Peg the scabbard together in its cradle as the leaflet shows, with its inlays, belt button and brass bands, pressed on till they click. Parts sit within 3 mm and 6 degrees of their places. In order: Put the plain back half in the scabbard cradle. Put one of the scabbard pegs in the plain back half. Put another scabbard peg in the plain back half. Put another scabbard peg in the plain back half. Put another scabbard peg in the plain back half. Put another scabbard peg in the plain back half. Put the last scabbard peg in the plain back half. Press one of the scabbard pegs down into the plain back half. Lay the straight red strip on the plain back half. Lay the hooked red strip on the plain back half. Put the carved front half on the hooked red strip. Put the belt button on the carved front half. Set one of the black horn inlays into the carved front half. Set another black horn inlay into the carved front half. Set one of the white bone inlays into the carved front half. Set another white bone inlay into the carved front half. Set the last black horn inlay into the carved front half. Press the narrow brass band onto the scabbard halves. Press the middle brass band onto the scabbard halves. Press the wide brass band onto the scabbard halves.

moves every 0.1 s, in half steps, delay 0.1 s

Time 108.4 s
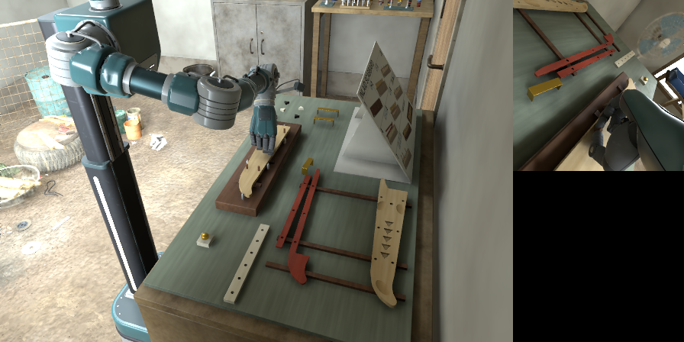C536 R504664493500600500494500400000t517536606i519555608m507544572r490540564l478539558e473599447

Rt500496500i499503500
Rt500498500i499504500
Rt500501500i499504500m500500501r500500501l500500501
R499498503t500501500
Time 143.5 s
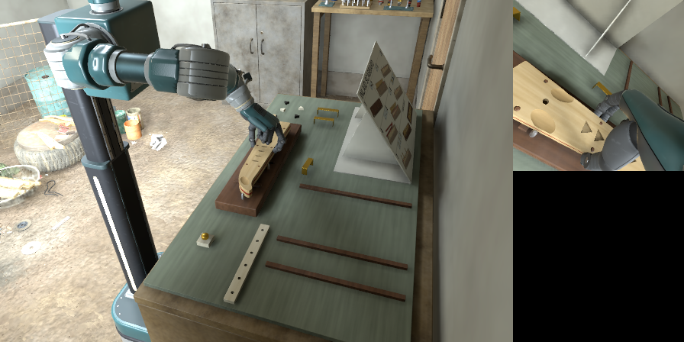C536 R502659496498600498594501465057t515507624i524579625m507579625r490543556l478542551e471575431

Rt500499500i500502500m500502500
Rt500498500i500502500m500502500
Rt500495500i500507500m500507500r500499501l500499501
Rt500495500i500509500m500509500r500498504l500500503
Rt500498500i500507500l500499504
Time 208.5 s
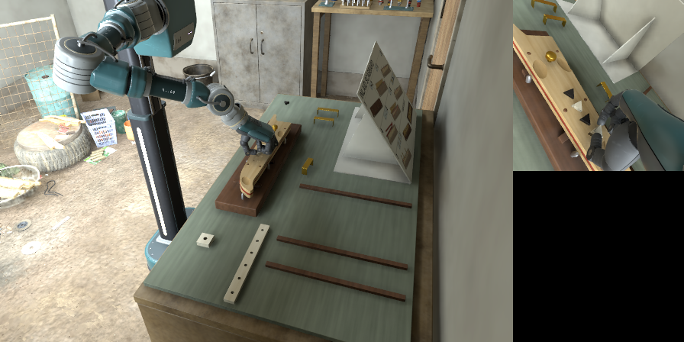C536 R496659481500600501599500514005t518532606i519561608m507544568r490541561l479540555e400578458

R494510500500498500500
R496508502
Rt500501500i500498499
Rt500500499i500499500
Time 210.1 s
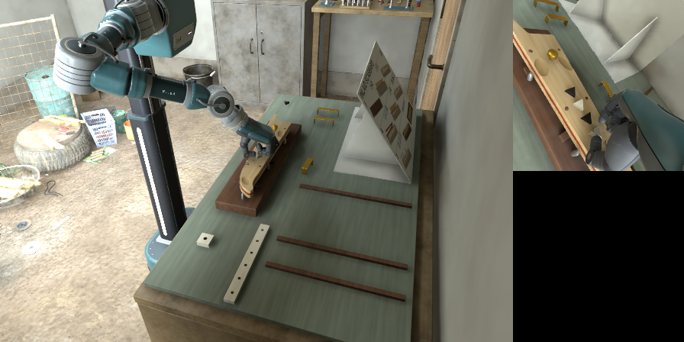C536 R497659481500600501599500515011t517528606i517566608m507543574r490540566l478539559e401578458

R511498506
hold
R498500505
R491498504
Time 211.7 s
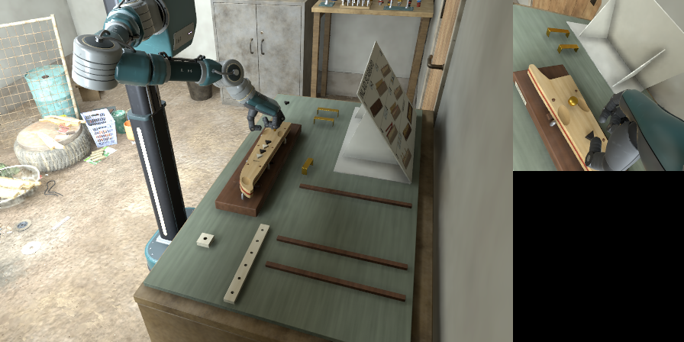C536 R503650508499600501599500515013t517526606i517567608m507543574r490540566l479539559e415576458

R526500617499498498500e606500515
R524502618
R524504618
R524508618500500500500
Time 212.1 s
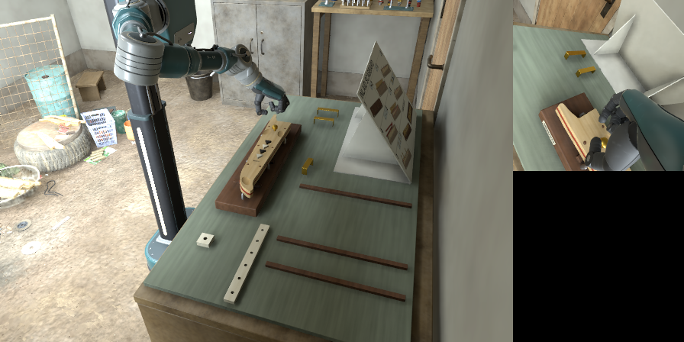C536 R509650532500600500599500516013t517526606i517567608m507543574r490540566l479539559e438578463

R525510615e615518555
R525510615e613516564
R525512615
R523516616
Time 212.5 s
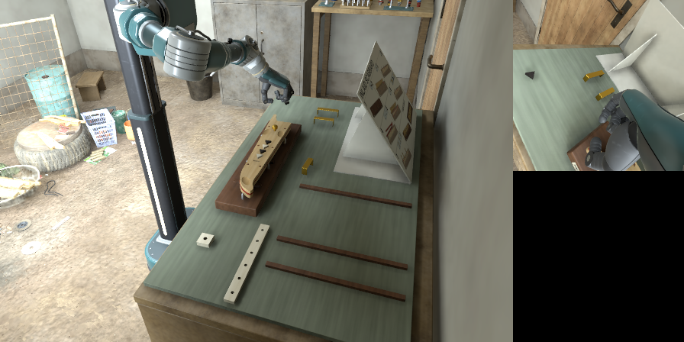C536 R514653555500600500599500516013t517526606i517567608m507543574r490540566l479539559e462582476

R525518615
R525524613e580530590
R524530611e572528596
R523536605
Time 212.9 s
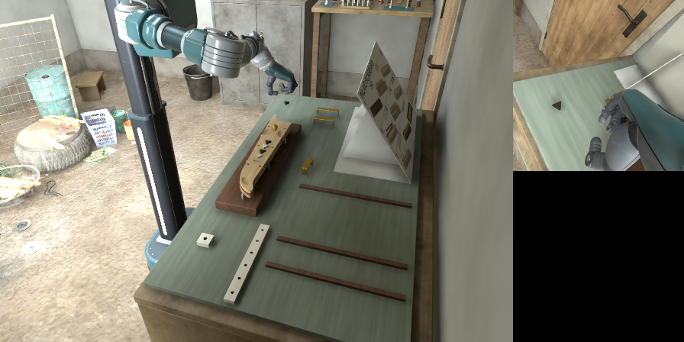C536 R519658578500600500599500515013t517526606i517567608m507543574r490540566l479539559e479588495

R516542582
R511538554
R504524526
hold
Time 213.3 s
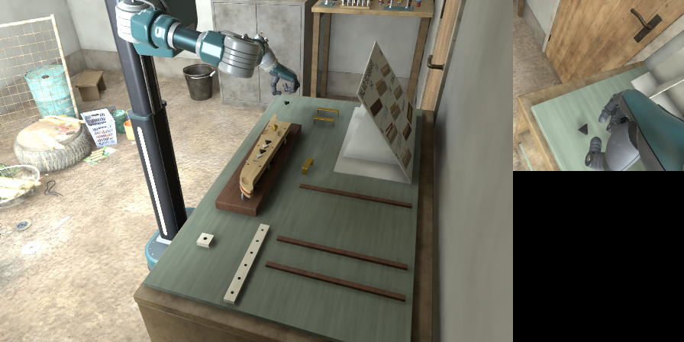C536 R522665591500600500599500516013t517526606i517567608m507543574r490540566l479539559e484596507

hold
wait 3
R498500501
hold
R498502501
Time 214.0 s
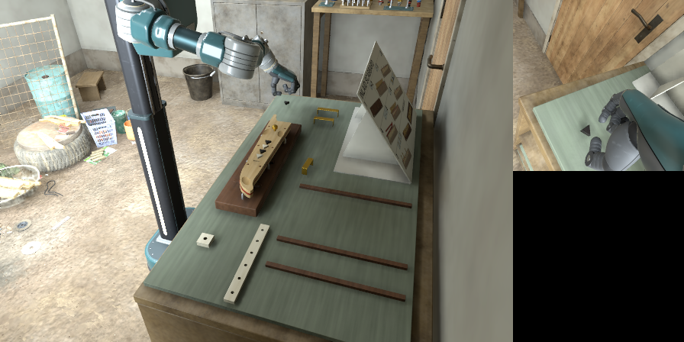C536 R522665591500600500599500516013t517526606i517567608m507543574r490540566l479539559e484596507

hold
hold
hold
R507516506497498499500
R513532510
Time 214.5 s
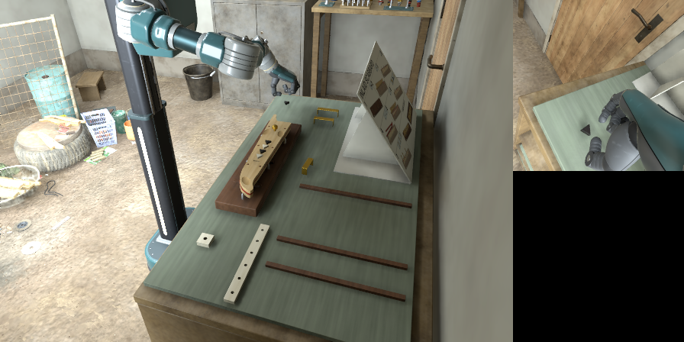C536 R523666591500600500599500516013t517526606i517567608m507543574r490540566l479539559e484596508

R510542509500498500500
R505538507e499516509
R502530504e499514509
R499518503e499508503
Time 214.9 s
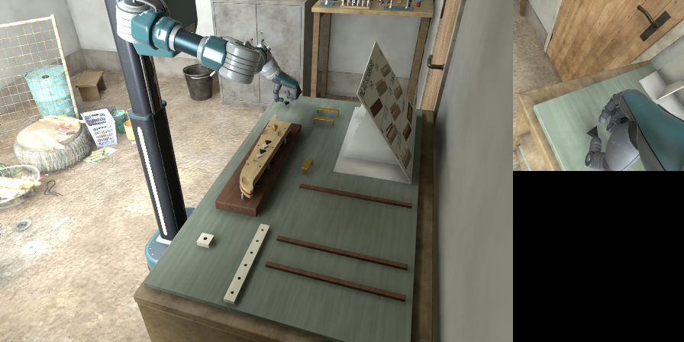C536 R524674592500600500599500517013t517526606i517567608m507543574r490540566l479539559e484600510

R498510501
hold
hold
hold
R497500503i499501500
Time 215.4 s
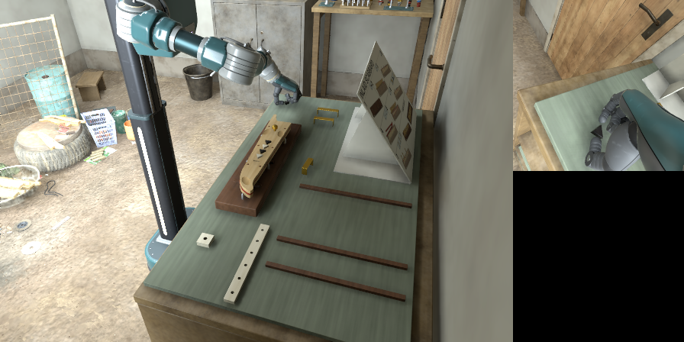C536 R524675592500600500599500517013t517526606i517567608m507543574r490540566l479539559e484601510

R497498503t500503500i500498500
Rt500505500i500495500
hold
Ri501495500
Rt500502500
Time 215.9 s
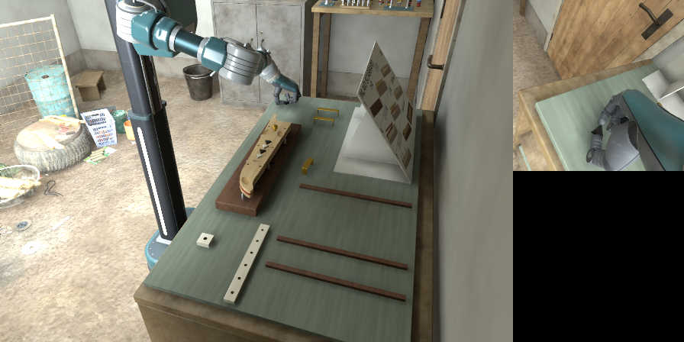C536 R524675592500600500599500517006t517531606i518562608m507543574r490540566l479539559e484601510

Rt500501500i500499500
Rt500499499i500498499m500500499r500500499
Rm500500497r500501498l500500498
Rt501502499i501496499r500500497
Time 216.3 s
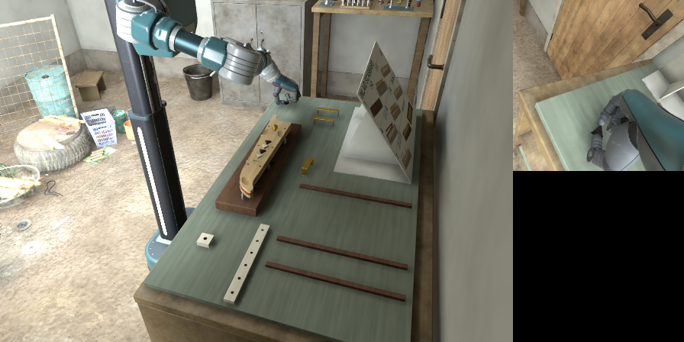C536 R524675592500600500599500517006t517530606i518560607m507544572r490540564l479539558e484601510

Ri500497499m500500497r500500497l500500497
Rm500500497r500500497
Ri500498499l500501498
Rr500501499
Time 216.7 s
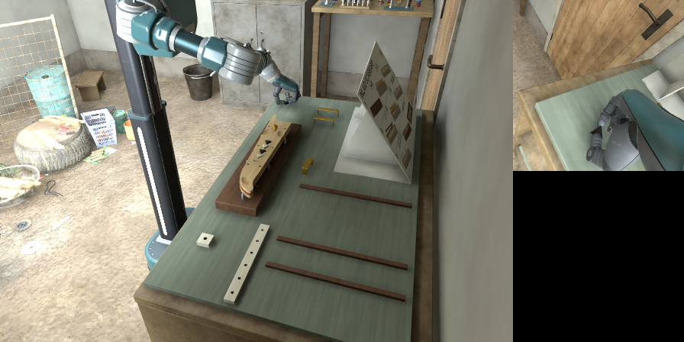C536 R524675592500600500599500517005t518532606i518560608m507544569r490540561l479540555e484601510

R498498501
R497486499
R496472491
R489458463
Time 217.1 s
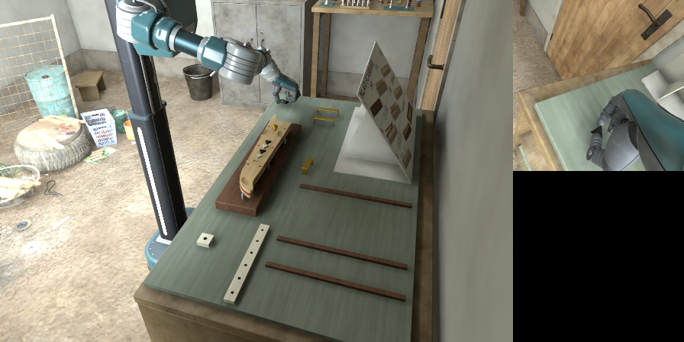C536 R524672591500600500599500517005t518532606i518560608m507544568r490541561l479540555e484600509

R481452432e475456433
R476452408
R472456399t499501499i501496499
R470462394498498501500e430458403
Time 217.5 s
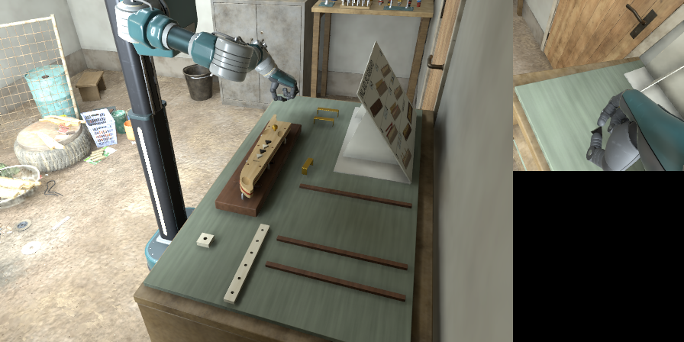C536 R520663574501600500599499517005t518532606i518560608m507544568r490541561l479540555e476591492

R470466394e424452410
R470470394e412456413
R471472393e401462417
R471474391501498502500e395462428
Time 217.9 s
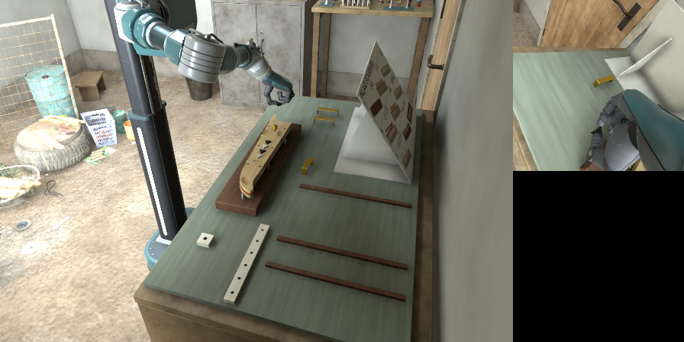C536 R513656548501600499598500518005t518532606i518560609m507544568r490541561l479540555e459582474

R471478391e389464435
R471480391
R469482392
R469484392e382474466
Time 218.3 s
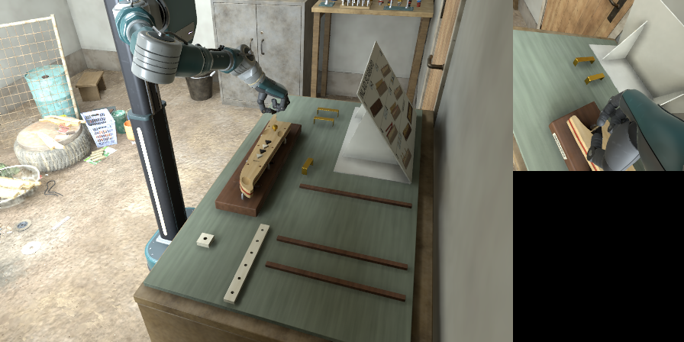C536 R507652525500600500598500519005t518532606i518560609m507544568r490541561l479540555e435576462

R471486391
R472488388500498500500
R470492389
R470496389
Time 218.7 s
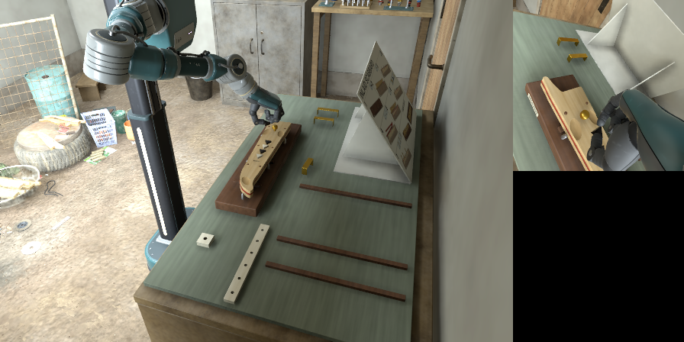C536 R502650504500600500598500519005t518532606i518560609m507544568r490541561l479540555e412574458

R471502391
R471514391498498501500
R474524398
R480536424
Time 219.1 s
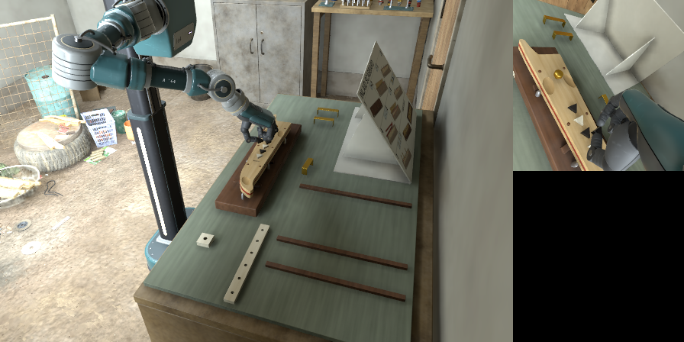C536 R495653479500600500598500520005t518532606i518560609m507544568r490541561l479540555e397576459

R488540455
R493530483
hold
hold
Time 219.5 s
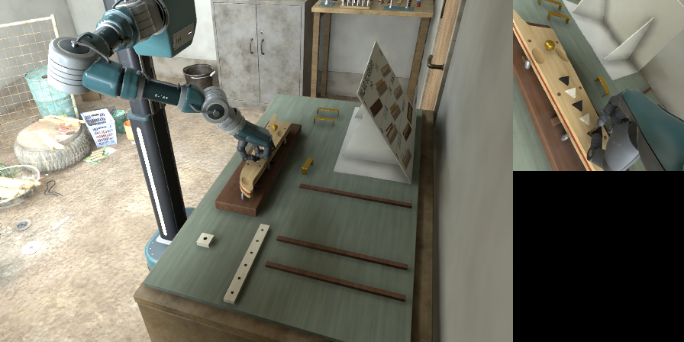C536 R494658475500600500598500520005t518532606i518560609m507544568r490541561l479540555e397578459

R499498503
hold
hold
hold
hold
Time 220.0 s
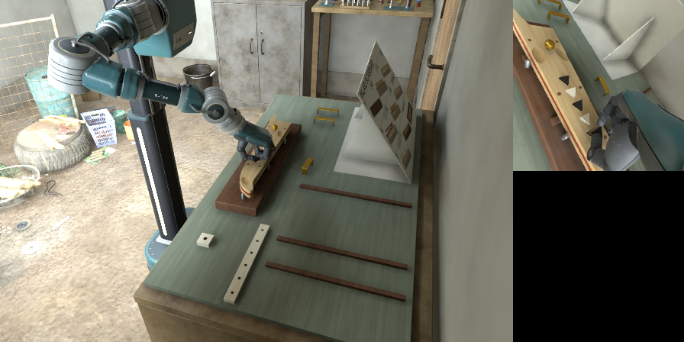C536 R494658475500600500598500520005t518532606i518560609m507544568r490541561l479540555e397578459

R498498505
R499498507
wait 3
R496504502
R494510502
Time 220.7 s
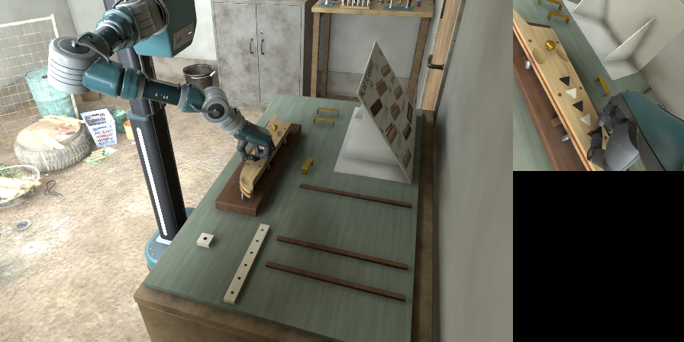C536 R494658475500600500598500520005t518532606i518560609m507544568r490541561l479540555e397578459

R494510502500502500500
R497506503t500501500i500497498e497508499
Rt500501500i500499499e497508499
Rt500499500i500501500
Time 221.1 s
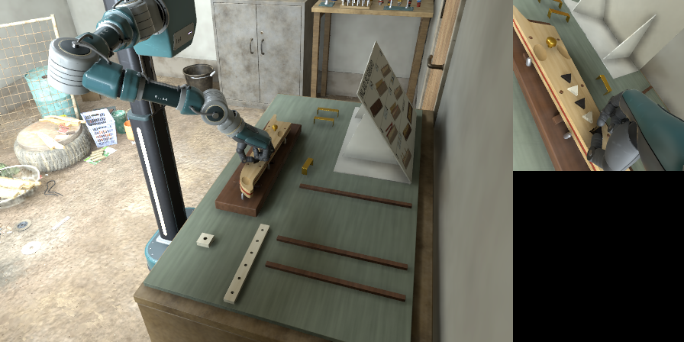C536 R494660475500600500598500520005t518532607i518560608m507544568r490541561l479540555e396579459

Rt500498500
R499500503t500497501i500502500
Rt500496500i500505500m500500501
Rt500498500i499505500m500500503r500500502l500500502
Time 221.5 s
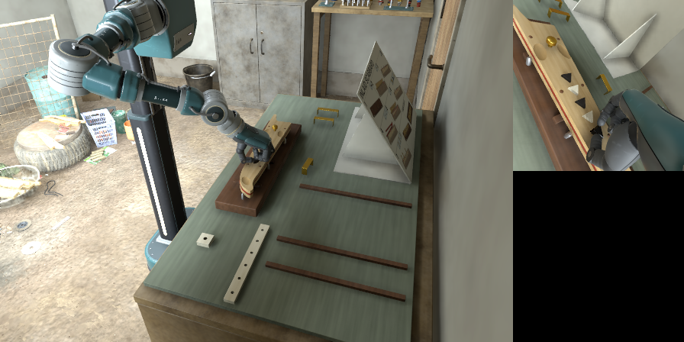C536 R494660475500600500598500519008t518530607i518562608m507544568r490541561l479540555e396579459

Rm500500504r500499503l500499503
Rm500500504
R499496503r500500502l500499502
R500494504i500500499r500500502
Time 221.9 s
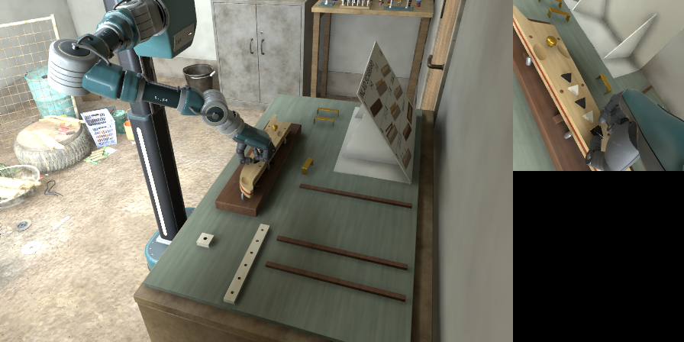C536 R494660475500600500598500520012t518528607i517566608m507543573r490540564l478540558e396579459

R504492505
R509494505m499500501l501500501
R512496504
R510498504
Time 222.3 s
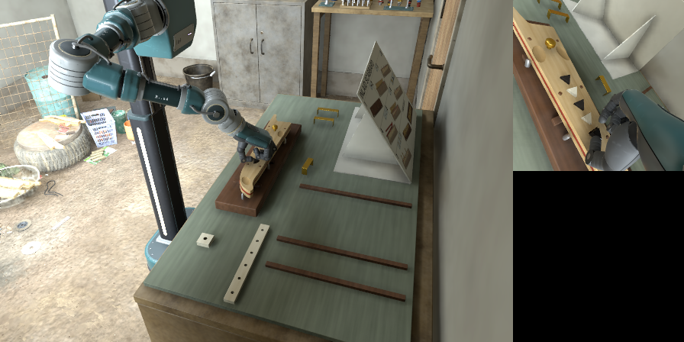C536 R495659475500600500598500520011t518528607i517566608m506543574r490540566l479539559e398578459

R506498504
hold
R494498502
R488496503t500502499
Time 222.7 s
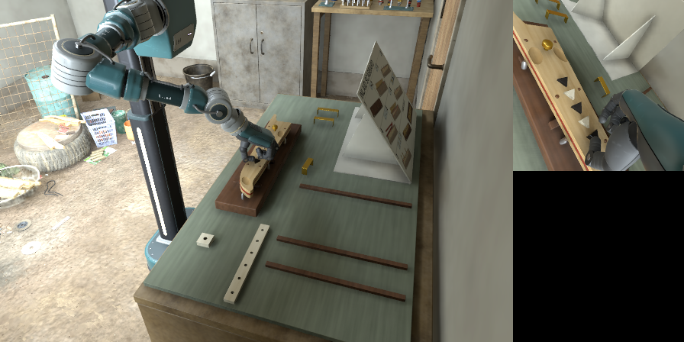C536 R496659475500600500598500520012t518527607i517566608m506543574r490540566l479539560e398578458

Rt500501499
R494498502
hold
hold
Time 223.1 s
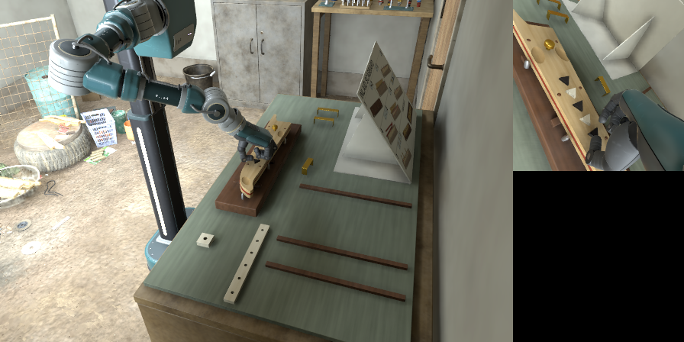C536 R495659475500600500598500519011t518528606i517566608m506543574r490540566l479539560e397579459

R498484505
R497470503
R499458503
R499460503
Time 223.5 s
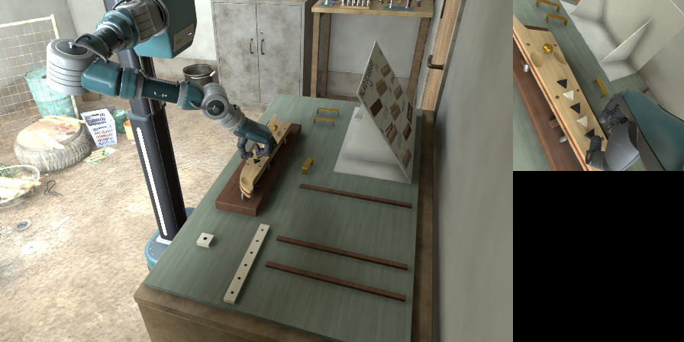C536 R495653475500600500598500519011t518528606i517566608m506543574r490540566l479539560e395578459

R500472504
hold
hold
R499500503
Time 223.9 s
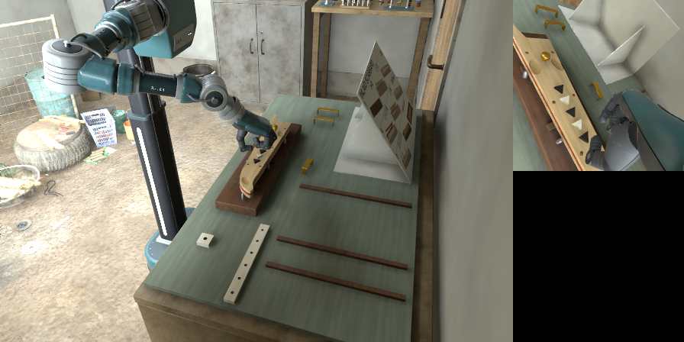C536 R495650475500600500598500519011t518528606i517566608m506543574r490540566l479539560e394578459

hold
Rt500497504i499504506
Rt500487514i497516515
Rt500474518i497530516
Rt499467512i499533508
Rt500473504i501521501
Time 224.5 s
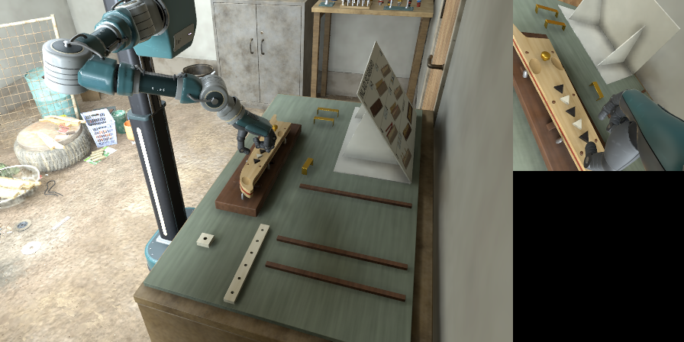C536 R495650475500600500598500519042t518510623i514591625m506543574r490540566l479539560e394578459

Rt498486499i501509499
Rt498494499
hold
hold
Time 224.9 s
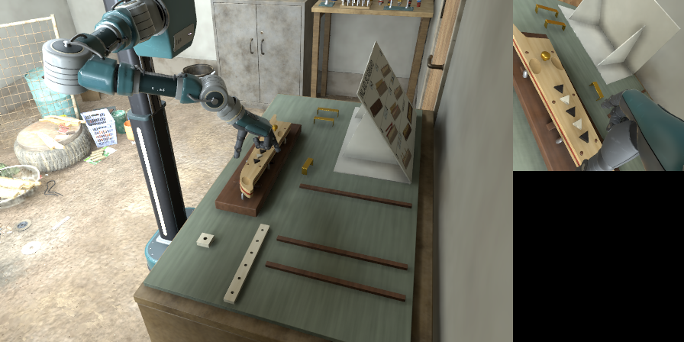C536 R495650475500600500598500519071t515488623i515606624m506543574r490540566l479539560e394578459

R511488506500492500500t500507501i500497501
R523480508500482500500t500513501i500492501
R537482511500474500500t500515501i500489502
R545494514500468500500t500511500i500488500
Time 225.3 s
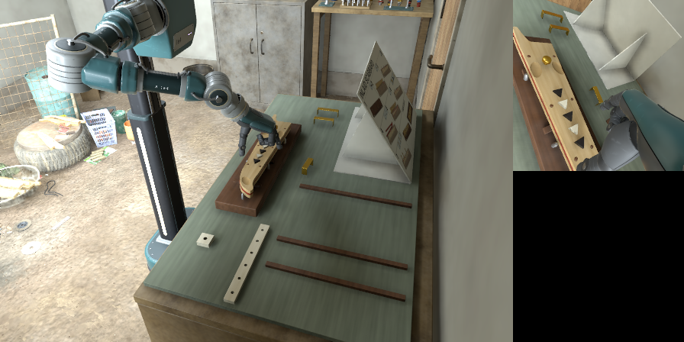C536 R500648476500600500595500533052t516502624i515596626m506543574r490540566l479539560e399577458

R549500515500464500500t500505500i500495500
R549502515500464500500t500503500i500496500
R549506515500464500500t500503500i500498500
R550508516499464498500t500507500i500493500m500500499r500500499l500500499
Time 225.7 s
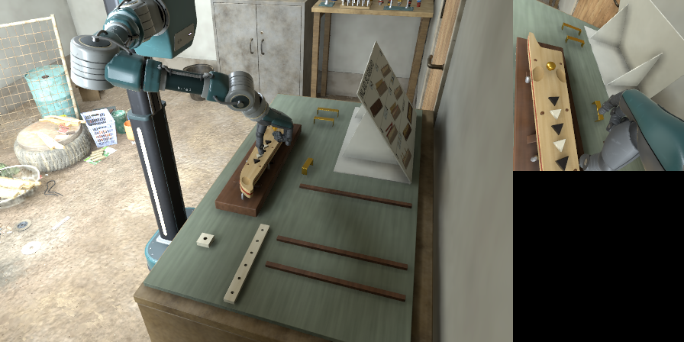C536 R509649478499600500585501553045t516506624i515590625m506543574r490540566l479539560e413576458

R550512516499464498500t499500500i500499500m501500500r499500500l500499500
R549512515500464500500i500499500l500500501
R549516515500462500500r500500501l500500501
R551518514499462498500
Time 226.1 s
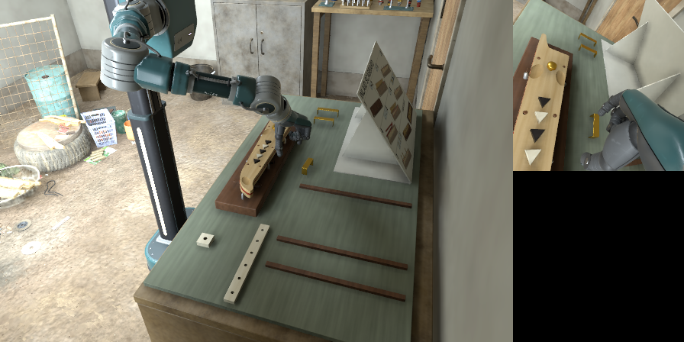C536 R520651481500600500568501573043t515507624i515587625m507543574r490540566l479539560e429579460

R549522515499464498500t500499500
R547524515500466500500e581522530
R538530515500472500500m499500500
R526530511500480500500
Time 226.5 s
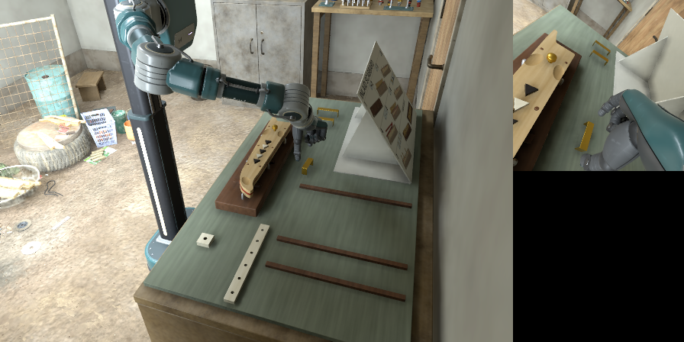C536 R531658484500600500547500588044t515506624i515587625m506543574r490540566l479539560e444584466

R511520506
hold
R498498501499500498500
hold
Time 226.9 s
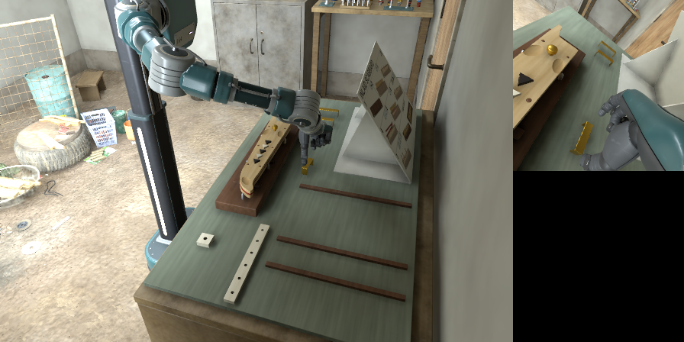C536 R532659484500600500545500590044t515506624i515587625m506543574r490540566l479539560e447586467

hold
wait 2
R494520502500502500500
R492540501
R492544501499502503500
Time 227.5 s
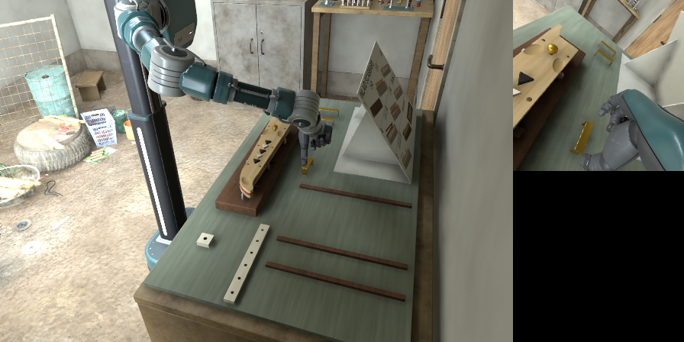C536 R531662484500600500545500589044t515506624i515587625m506543574r490540566l479539560e447589467

R499530503
R500516504
hold
hold
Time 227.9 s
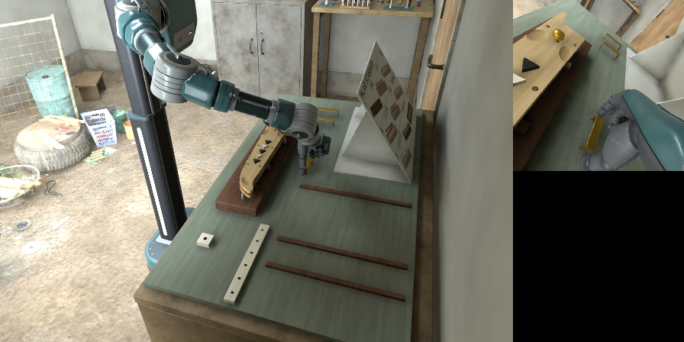C536 R531668484499600500546501589044t515506624i515587625m506543574r490540566l479539560e448591468

Rt500502500i500497500
Rt500504500i500495500
Ri500495500
Rt500504500i500495500
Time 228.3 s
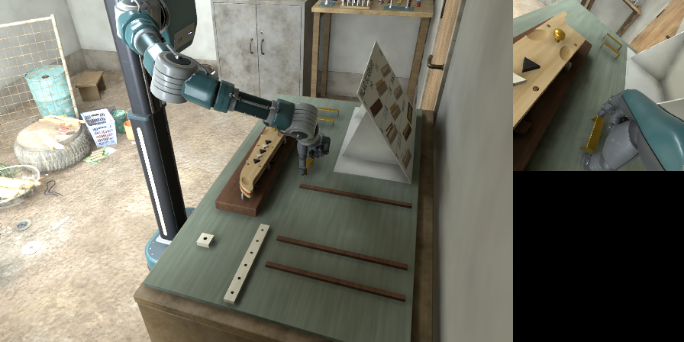C536 R531668483499600500546501589040t515508624i515584625m506543574r490540566l479539560e448591468

Rt500504500i500495500
Ri500495500
Rt500503500i500495500
Rt500504500i500495500l500500499
